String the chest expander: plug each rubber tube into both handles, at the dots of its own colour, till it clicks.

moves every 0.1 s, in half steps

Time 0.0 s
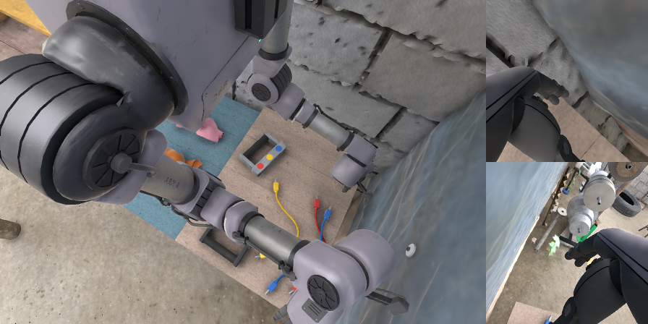C565 R532650236515599500434510425096t515488623i526605624m505606625r484606622l460602603e473630292 L593714331507600495423502436096t515512623i526395624m505394625r484394622l460398603e513631368

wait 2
Lr501511501l500502501
Lr504542494l505524507
Lr505563467l511553495
Lr504552447l512561467
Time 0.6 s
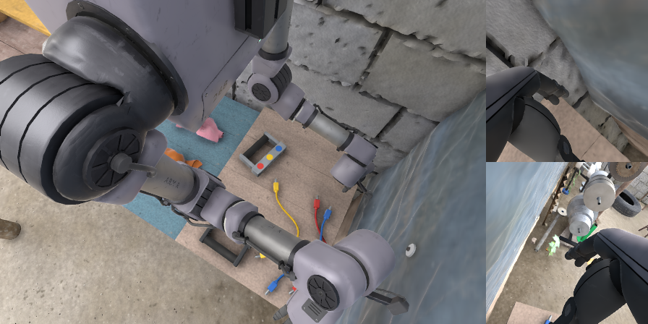C565 R532650236515599500434510425096t515488623i526605624m505606625r484606622l460602603e473630292 L593714331507600495423502436096t515512623i526395624m505394625r488436615l466424610e513631368

Lr501524456l507540453
Lr500505478l502512465
Lr500501493l499499484
Lr500500495l500499494
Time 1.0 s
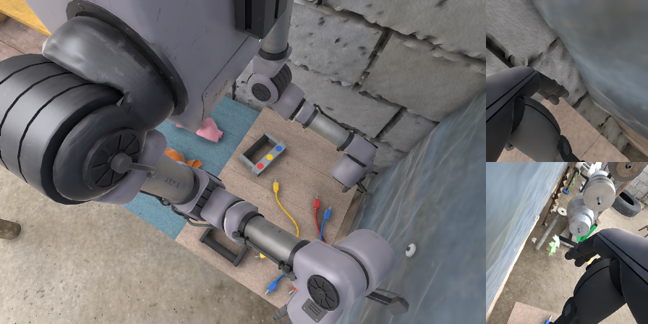C565 R532650236515599500434510425096t515488623i526605624m505606625r484606622l460602603e473630292 L593714331507600495423502436096t515512623i526395624m505394625r489461571l473463564e513631368

Ll500500496
Rr501490501l500498501 Ll500500498
Rr504458494l505476507
Rr505437467l511447495
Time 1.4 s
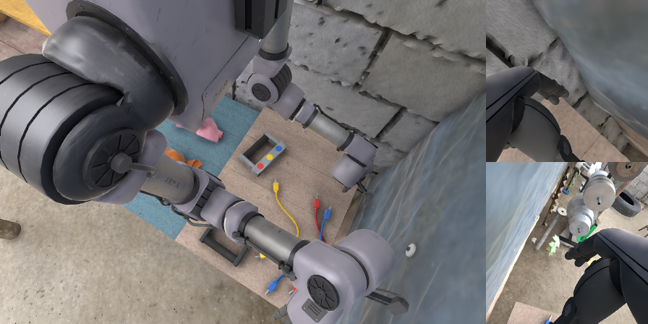C565 R532650236515599500434510425096t515488623i526605624m505606625r485592623l462596606e473630292 L593714331507600495423502436096t515512623i526395624m505394625r489460566l473462560e513631368

Rr504448447l512439467
Rr501476456l507460453
Rr500495478l502488465
Rr500499493l499501484
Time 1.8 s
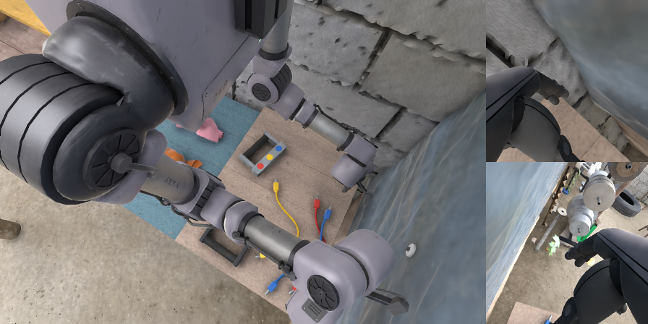C565 R532650236515599500434510425096t515488623i526605624m505606625r489540571l473536566e473630292 L593714331507600495423502436096t515512623i526395624m505394625r489460566l473462560e513631368

Rr500500495l500501494
Rl500500496 B499500502
Rl500500498 B495499509
B490497518
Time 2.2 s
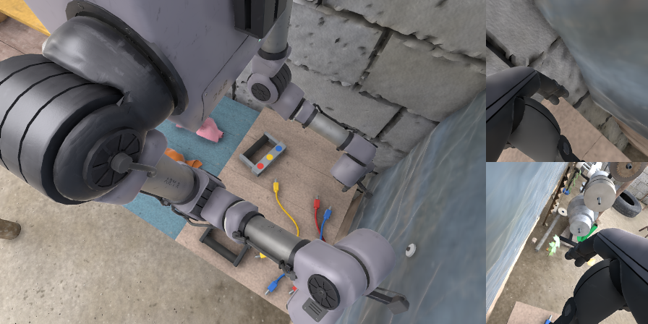C565 R533650237515599501435510425096t515488623i526605624m505606625r489540567l473537560e473630292 L593713332507600495424502435096t515512623i526395624m505394625r489460566l473462560e512631368

B485496528
B480495538
B476493547
B472491554
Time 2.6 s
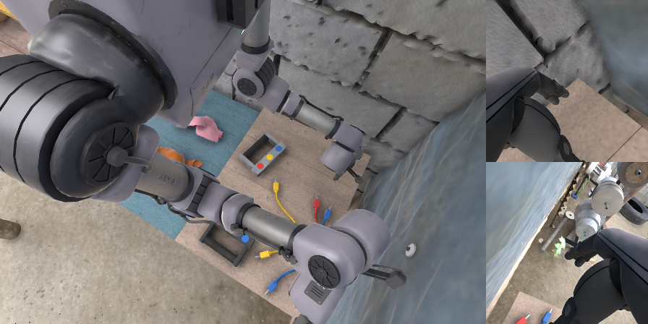C565 R535650244514599502443510418096t515488623i526605624m505606625r489540566l473538560e470630294 L585714346508600496431502428096t515512623i526395624m505394625r489460566l473462560e501631374

B468490561
B464489567
B461488575
B459487579
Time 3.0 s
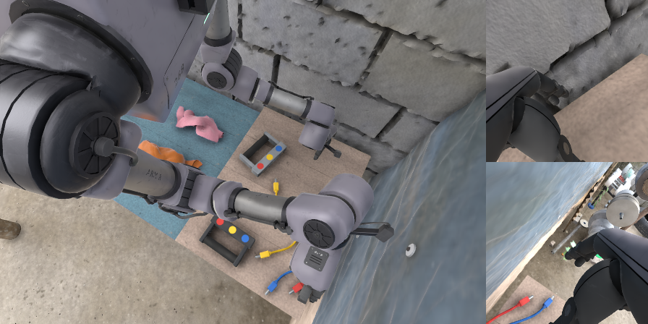C565 R536650257514599504457510410096t515488623i526605624m505606625r489540566l473538560e463630296 L569713365508600497443502418096t515512623i526395624m505394625r489460566l473462560e479631380

B458487582
B456486586
B456485586
B454485588
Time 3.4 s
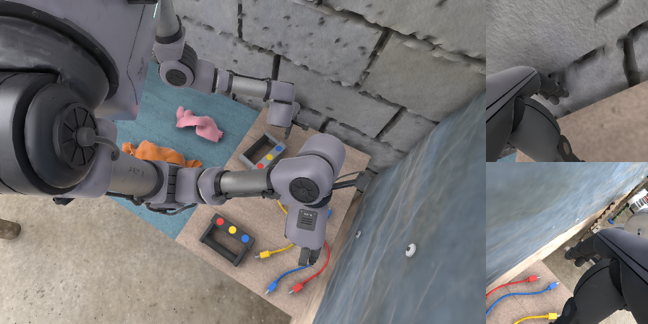C565 R534650275512599507479510403096t515488623i526605624m505606625r489540566l473538560e454630296 L541714388508600499464502407096t515512623i526395624m505394625r489460566l473462560e450631382

B454485587
B456486585
B458486583
B459487579
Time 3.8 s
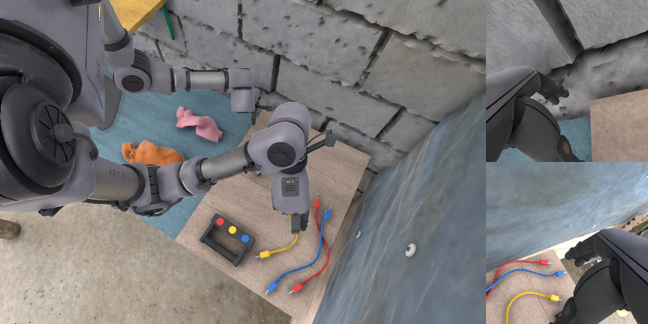C565 R527650295510599510506510401096t515488623i526605624m505606625r489540566l473538560e445630294 L503714406508600501491502400096t515512623i526395624m505394625r489460566l473462560e420631376

B462488573
B464489568
B468490562
B472491554
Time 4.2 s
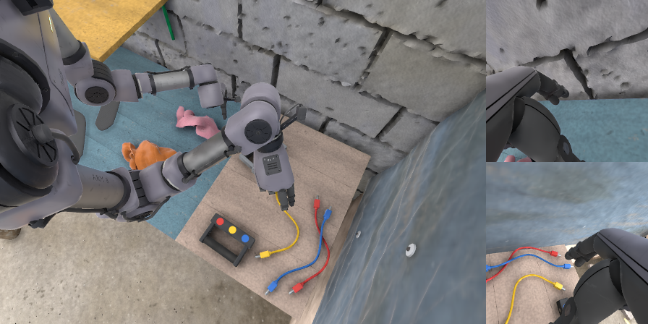C565 R519650307508599512523510403096t515488623i526605624m505606625r489540566l473538560e438630291 L476714412508600503508502400096t515512623i526395624m505394625r489460566l473462560e398631367

B476493546
B480495538
B486496527
B490497519
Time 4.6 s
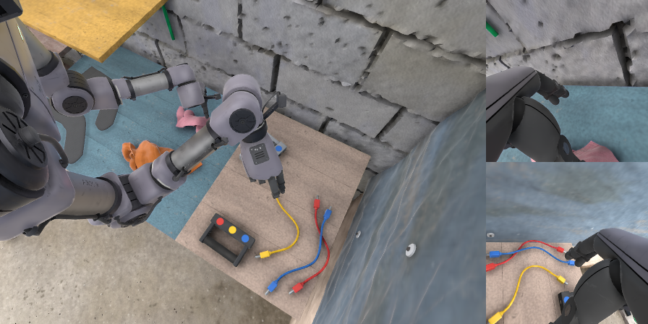C565 R512650315506599513536510407096t515488623i526605624m505606625r489540566l473538560e435630289 L455714413507600504521502402096t515512623i526395624m505394625r489460566l473462560e386631359

hold
hold
hold
hold
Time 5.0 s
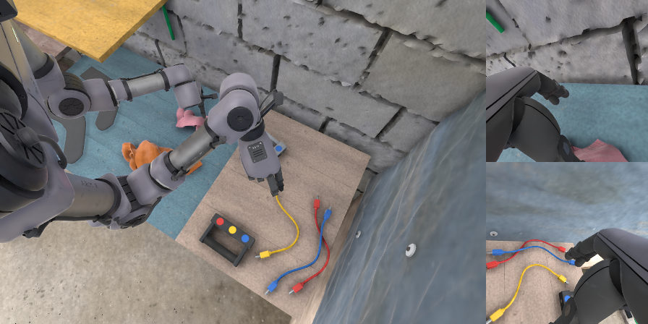C565 R511650315506599513537510408096t515488623i526605624m505606625r489540566l473538560e434630288 L454714413508600504523502403096t515512623i526395624m505394625r489460566l473462560e385631358

hold
hold
hold
R505506495499498494500t500503501i500498501m500497500 L502500502504502499500t500497501i500502501m500503500
R510512490500494488500t500506501i499494501m500494500 L501500504513506496500t500494501i499506501m500506500
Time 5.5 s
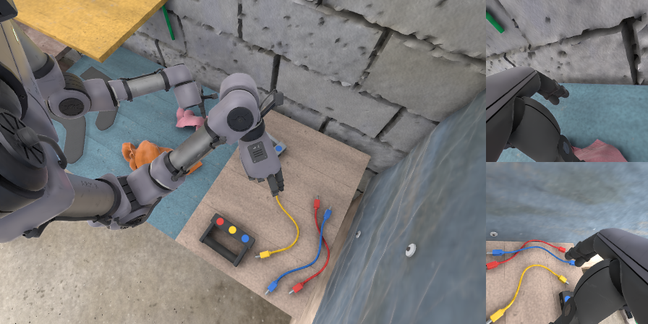C565 R511650315506599513537510408096t515488623i526605624m505606625r489540566l473538560e434630288 L454714413507600504523503403096t515512623i526395624m505394625r489460566l473462560e385631358

R516520480500490478500t500509501i499491501m500491500 L501502506521512493500t500491501i499509501m500509500
R518526477499488469500t500510501i499490500m500490500 L501502508528516493500t500490501i499510500m500511500
R518530477498486465500t500510500i499490500m500489500 L504498511532518491500t500490500i499510500m500511500
R518530479498486463500t500511500i499490500m500489500 L504496515532520489500t500489500i499510500m500511500
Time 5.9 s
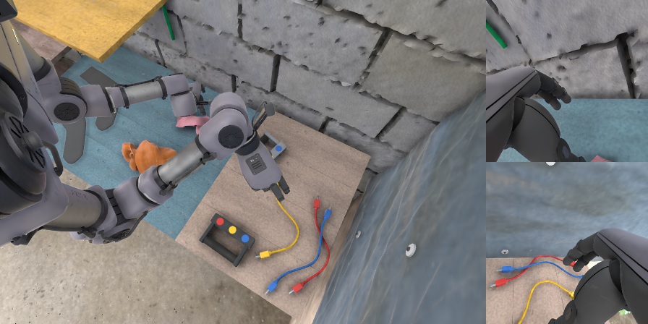C565 R515655311522597513545502411082t515498625i525594626m505596625r489540566l473538560e426630280 L454714415513597519515517403082t515502625i525406626m505405625r489460566l473462560e383631353

R516528478496486461500t500511500i499490500m500489500 L504496515532522489500t500489500i499510500m500511500
R514528480496486461500t500511500i499489500m500489500 L501494516532524491500t500489500i499511500m500511500
R511524484496484463500t500511500i499489500m500489500 L502492514530526491500t500489500i499511500m500511500
R511524484496484463500t500510500i499489500m500488500 L502492514528528491500t500490500i500505500m500505500
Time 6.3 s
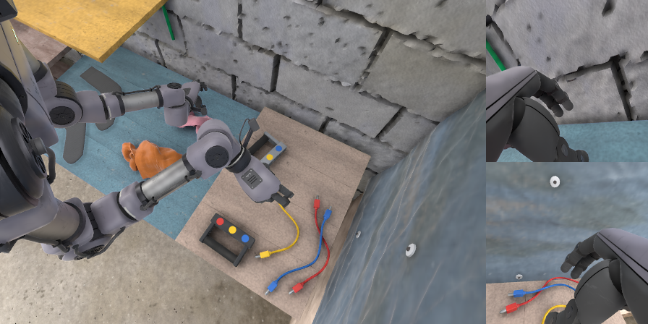C565 R520660307547587514553485417052t515513625i523579626m505580625r489540566l473538560e416628273 L456712419526589538499540408052t515487625i523421626m505420625r489460566l473462560e382630350

R505524485496484463500t500510500i499489500m500488500 L502490514526530492500t500497500i500505500m500505500
R504522487494482463500t500509500i499494500m500495500 L504486515523530494500t500497500m500503500
R504522489494480464500t500503500i500495500m500495500 L506484511523530494500
R502520488494480466500t500503500 L507482507523532496500t500490498i500506499m500505499r500500498l500500498
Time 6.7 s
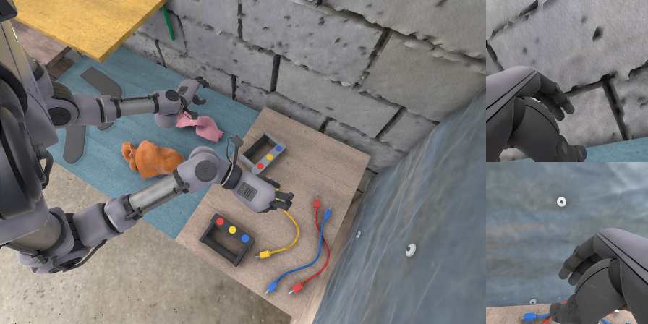C565 R522665304565573519557468425031t515523625i522570626m505570625r489540566l473538560e408626267 L457709422539580546483555418042t515482625i523425626m505425625r489460566l473462560e379630350

R500516490495480469500t500502499i500497499r500500499 L512480502521532497500t500500499i500501500m500501500r500500499l500500499
R497516491493476468500t500509498i500495499m500496499r500500498l500500498 L512478500520534499500t500501500i500499500l500500501
R497514493493474470500t500501500i500500499m500499500r500500499l500500499 L515480492518534499500r500500501l500500501
R497512495493472472500i500502500m500501500r500500501l500500501 L520480487518534501500m500499500
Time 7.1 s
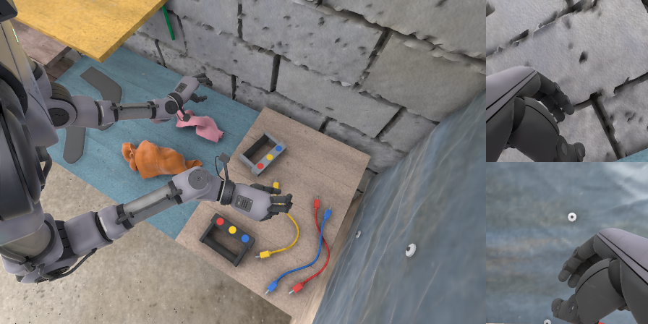C565 R522667303576559527560452436022t515529623i522565625m505566625r489540565l473538558e405624263 L460705422551573545466565433039t515480624i523426625m505426625r489460565l473462560e378630350

R496508497492472474500t500497501r500500501l500500501 L526482480516534501500
R494508501492472478500m500501500 L529482474516534501500
R491506505493472483500 L528486468514536502500
R490502509492468485500 L530488465513538504500
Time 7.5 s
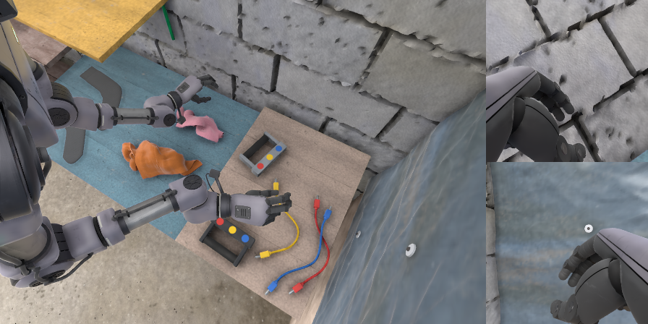C565 R520669304577549540564439452027t515526624i522568625m505568625r489540566l473538560e404624262 L465702416560570539450571450040t515481624i523425625m505426625r489460566l473462559e379630350

R490502512490466488500 L533488463513538504500
R489504516491464494500 L535488461511538504500
R493508519491462503500 L533490461509538506500
R499516520492464509500 L533490463509540508500
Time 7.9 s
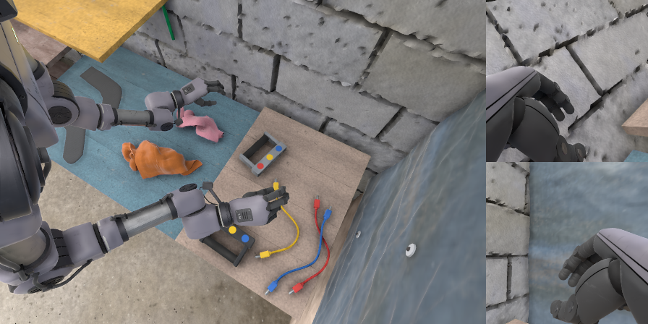C565 R518670307567550555571435473027t515526624i522568625m505568625r489540566l473538559e404623259 L472699408566569528437572470040t515481624i523425625m505426625r489460566l473462559e379631352

R505522519491466517500 L535490461509540508500
R511526518492470523500 L535488461509538508500
R516524515491476527500 L537488462509538508500
R516524515491478531500 L537486462509538510500
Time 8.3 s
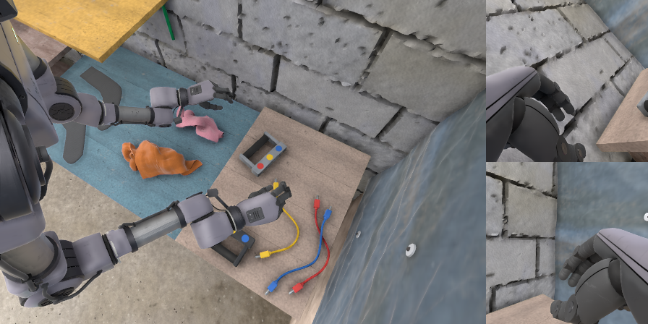C565 R519676311546561564583445493027t515526624i522568625m505568625r489540566l473538559e410625254 L479698399568572515428569493040t515481624i523425625m505426625r489460566l473462559e380631355

R516520515488480533500 L537486464508538512500
R516520515488484534500 L537486462508538512500
R516524515486488534500 L537488460508538512500
R517524517484490534500 L539486460508538514500
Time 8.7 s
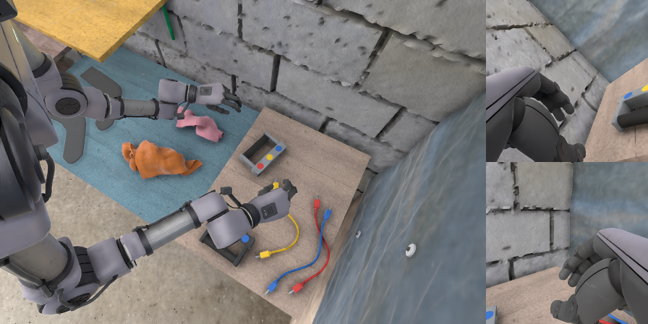C565 R521681314522574563594466507027t515526624i522568625m505568625r489540566l473538559e418627252 L486695391563577502423562517040t515481624i523425625m505426625r489460566l473462559e383632360

R517526517479498531500 L541484460510538514500
R513528516475506526500 L539484460510536514500
R509532518472514522500 L537484460509536516500
R508530515471520515500 L539482460509534516500
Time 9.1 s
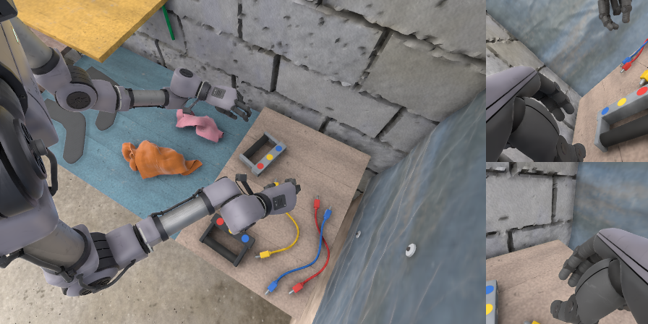C565 R524687317507586550599487508027t515526624i522568625m505568625r489540566l473538559e423630260 L494693381554584493424552540040t515481624i523425625m505426625r489460566l473462559e389631364

R506524515474520508500 L542482458509534518500
R502520514481514503500 L540482458509534518500
R501512508488508500500 L540480456511534520500
L536480457511530520500
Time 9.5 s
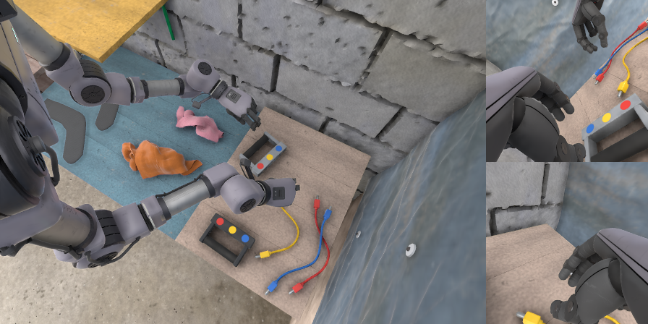C565 R524691319509593536600491499027t515526624i522568625m505568625r489540566l473538559e423630271 L501690372540591489430538560040t515481624i523425625m505426625r489460566l473462559e399630367

R500502500 L528484468507522517500
L518488479504516511500
L510492490503508507500
hold
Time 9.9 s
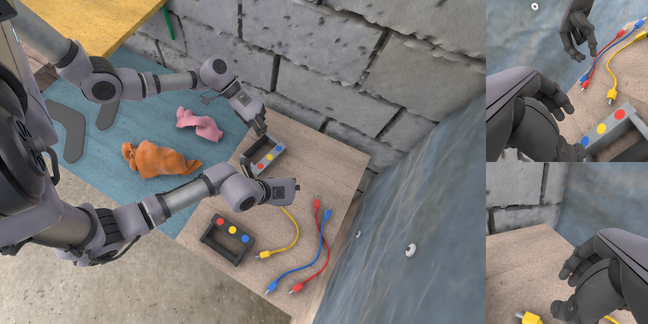C565 R524692319509593536600491499027t515526624i522568625m505568625r489540566l473538559e423630271 L505688368531595489435529570040t515481624i523425625m505426625r489460566l473462559e406628367

L500500500
hold
hold
R500508500e500510500 L500508500e500510500
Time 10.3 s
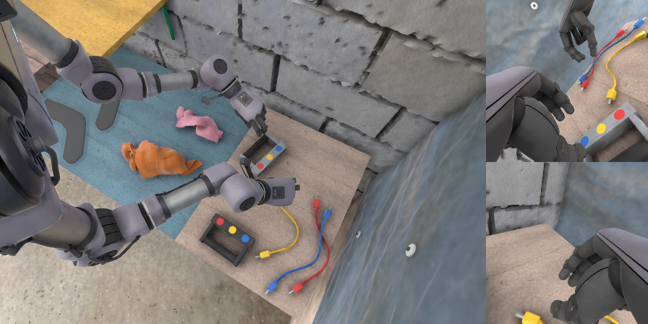C565 R524692319509593536600491499027t515526624i522568625m505568625r489540566l473538559e423630271 L505688368530595489435529570040t515481624i523425625m505426625r489460566l473462559e406628367

R500524500e500524500 L500524500e500524500
R500540500e502538500 L500540500e500538500
R500552500e504544501 L500552500e502542502
R500554500e504546501 L500554500e504544503
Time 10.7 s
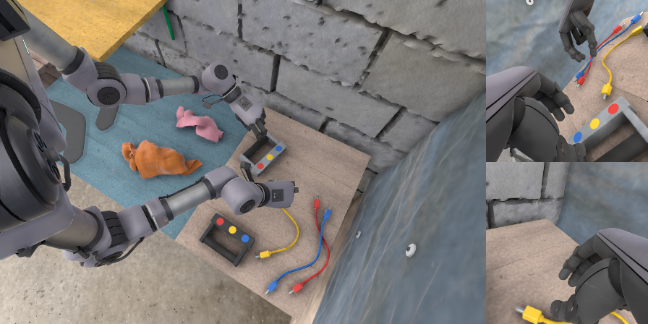C565 R524699319509593536600491499027t515526624i522568625m505568625r489540566l473538559e424637271 L505695368530595489435529570040t515481624i523425625m505426625r489460566l473462559e406634367

R500548500e502544500 L500548500e500544502
R500542500e500544500 L500542500e500544500
R500542500e500544500 L500544500e500544500
R500542500e500544500 L500544500e500544500
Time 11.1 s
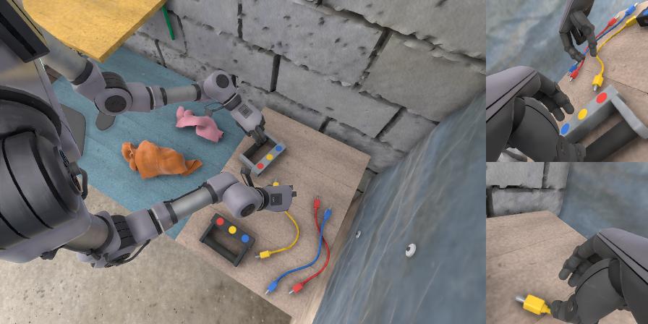C565 R524708319509593536600491499027t515526624i522568625m505568625r489540566l473538559e424646271 L505705368530595489435529570040t515481624i523425625m505426625r489460566l473462559e406643367

R500538500e498544500 L500538500e498546498
R500524500e496538499 L500522500e496540497
hold
hold
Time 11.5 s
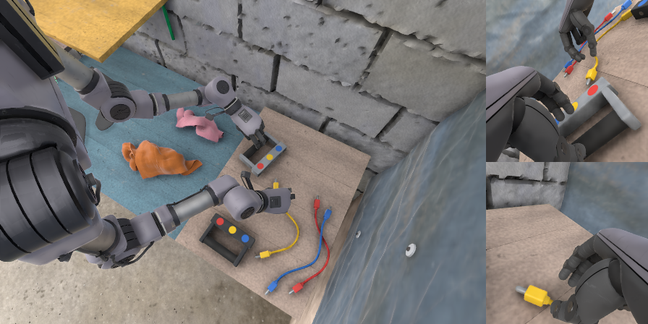C565 R524714319509593536600491499027t515526624i522568625m505568625r489540566l473538559e423653271 L505710368530595489435529570040t515481624i523425625m505426625r489460566l473462559e406650367

hold
hold
hold
R499508504 L500510500
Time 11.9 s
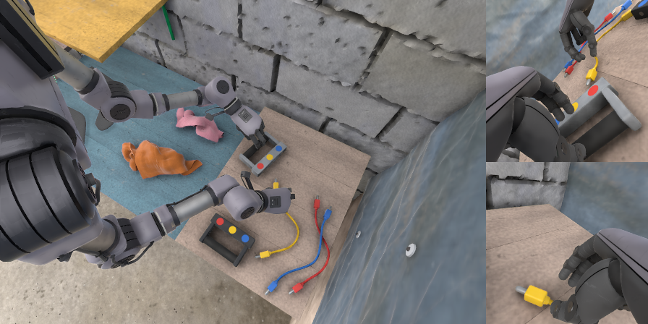C565 R524714319509593536600491499027t515526624i522568625m505568625r489540566l473538559e423653271 L505710368530595489435529570040t515481624i523425625m505426625r489460566l473462559e406650367

R501516508 L500522500t500498500i500502500m500501500
R499526516 L498536500t500495500i499506500m500505500
R500534522500500502500t500502500m500498500 L498546500500502498500t500491500i499509500m500508500
R500536524t500505500i500496500m500495500 L498544500t500489500i499511500m500511500
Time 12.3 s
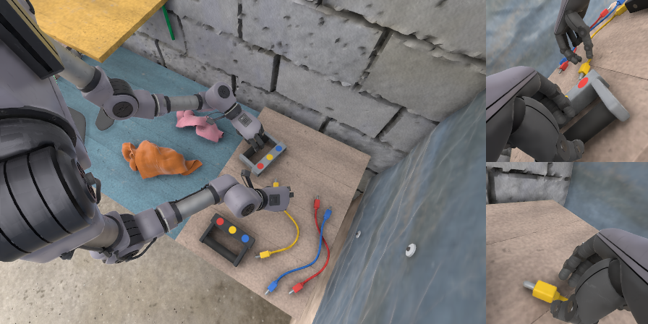C565 R524719323508593536600492499026t515526624i522568625m505567625r489540566l473538559e425653273 L505718367530595488435529570028t515475624i522432626m505432625r489460566l473462559e408649369

R501532520t500505500i499493500 L500532500t500490500i499506500m500505500
R500520510t500505500i499490500m500495500 L498518500t500497500i500501500m500505500
R497510504t500504500i500496500m500495500 Lt500496498i500505498m500502499
R496506499t500502500i500498500 L496512499t501483494i499513496m500509497r500499498l500500498
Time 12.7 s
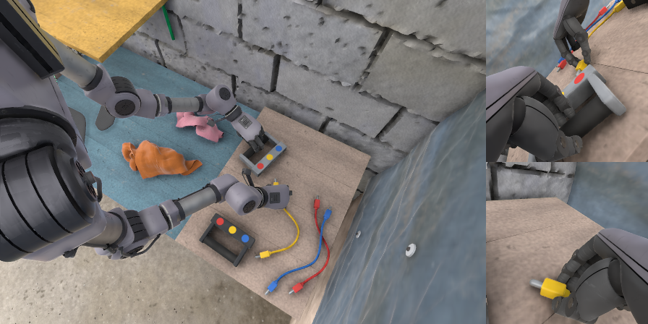C565 R525722325509593536600491499016t515530625i522561625m505562625r489540566l473538559e427653276 L505719367531594488436530570022t515471624i522433626m505435625r489460566l473462559e409649370

Rt500506498i500497499m500498499 Lt503472489i498518494m500514494r500500497
Rt502518494i499490497m500494497r500500498l500500498 Lt504468487i498519494m500515494l500500497
Rt503529488i499484494m500489494r500500497 Lr500500497
Rt504529487i499482493m500488495l500500497 Lm500515494r500500497l500500498
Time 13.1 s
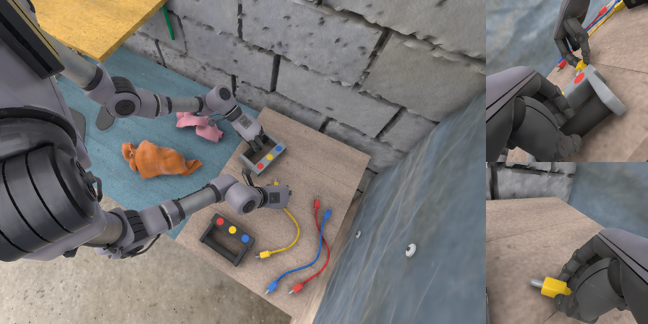C565 R525722325509593536600491499010t515534624i522561625m505559624r489540564l473538558e427653276 L505720367531594488436530570019t515469624i522434625m505436624r489460562l473462556e409649370

Rt504530486m500488494r500500497 Ll500500498
Rt504529487r500500497l500500498 Li498520493r500500497l500500498
Rl500500498
R496502499t504527488i499483494m500488495r500500497l500500498 Lr500499497l500499498
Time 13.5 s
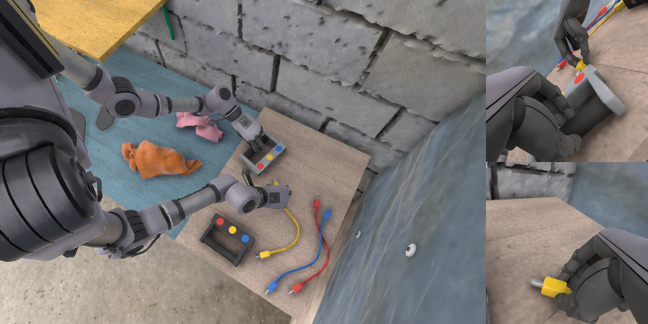C565 R525722325509593536600491499010t515535623i522561625m505559624r489540561l473538555e427653276 L505720367531594488436530570019t515469624i522434625m505436625r489460559l473462554e409649370

R496492499t504526489l500500498 L496506499
R496480499t503525490i499484495m500489496r500501497l500501498 L494500499502502502500
R500468502500494500500t503522492i499486496m500491497l500501498 L493498495502510502500r500499498l500499498
R501464504500488500500t502516495i499489497m500493498r500501498l500501498 L490498490500518502500
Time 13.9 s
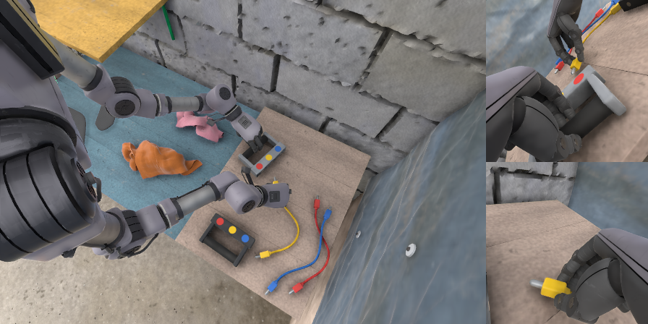C565 R524718325507593536600491502010t515534624i522561626m505559625r488541558l473538553e426653276 L504719367530595488438529573019t515470624i522435625m505437625r488458557l473461552e409649370

R507472509500478500500t502515495r500501498 L490500486500522500500t504470488i499518494m500514494r500499499
R508488514500470500500t502514496m500494498l500501499 L490502486500522500500t503471488m500513494r500499499l500499499
R509496518500464500500t502513496i499490497m500495498r500501499 L493510491500516500500t503472489i499517495m500512495
R509498520500462500500r500502500l500501499 L497518495500508502500t503473489r500499500
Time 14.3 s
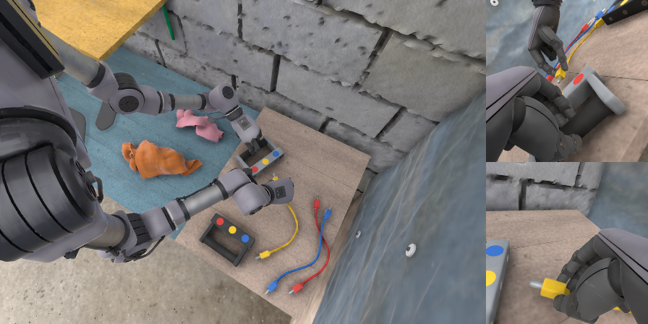C565 R526716328500593537597491522011t514533624i522560626m505558625r488542556l472539551e429653274 L503719365529594484448530580019t515470624i522435626m505437625r488457555l472460551e412647372

R509498520502460500500t502514496m500495498l500501499 L496524497t503473490i499516495
R507504519502462500500t502515496r500501500 L494530497t502474490
R501516516500472502500 L494532497
R495526515500482502500 Lt502472489i499518494m500513495
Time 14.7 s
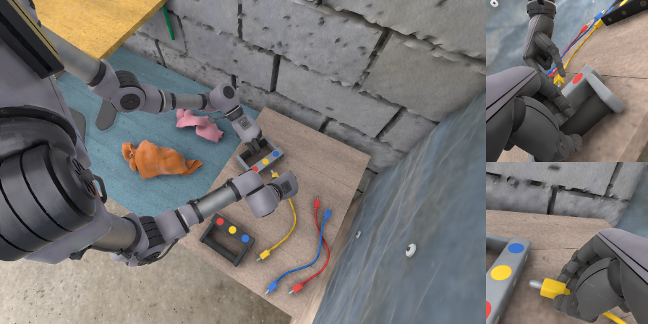C565 R526717333491593536589492544011t514533625i522560626m505558625r488543556l472540551e437654272 L503720365529594483449530580020t516469623i522433626m505436624r488457556l472460551e413647373

R494526511t501512496i499492497m500496498 Lt503470488i498519494m500515495
R493520505t501509497i499493498m500497499 L495530495i498520493m500516494
R496510501t501509498l500500501 Lt503470487
R498504500r500499501
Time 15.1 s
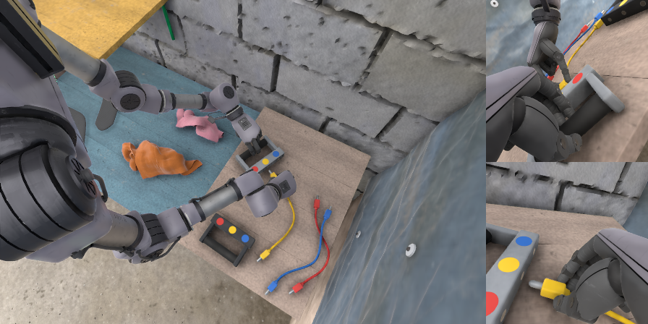C565 R525721334490593536588492546012t514532625i522560626m505558625r488543556l472540551e439654273 L503720365529594483449531580020t516469623i522433625m505436624r488457556l472460551e413647373

R500500498t501510497
hold
Rt501509497
Rt501509498l500499501
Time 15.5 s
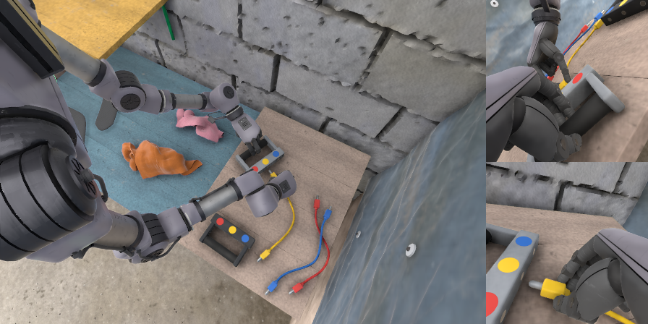C565 R525721334490593536588492546012t514532625i522560626m505558625r488542557l472540551e439654274 L503720365529594483449531580020t516469623i522433625m505436624r488457556l472460551e413647373

Rt501510498r500500501
R501500494
hold
hold
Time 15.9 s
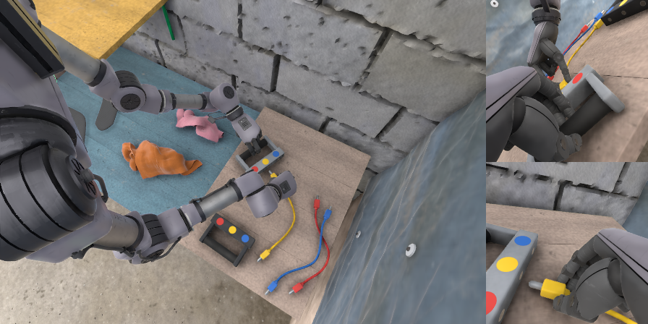C565 R525721334490593536588492546012t514532625i522560626m505558625r488542558l472539552e439654273 L503720365529594483449531580020t516469623i522433625m505436624r488457556l472460551e413647373

R498498498t501509497
Rt501508498i500494498m500498499
R499498504498496498500t501507498r500499501l500500501 L495528495
R501496516498492498500r500499502 L495526495
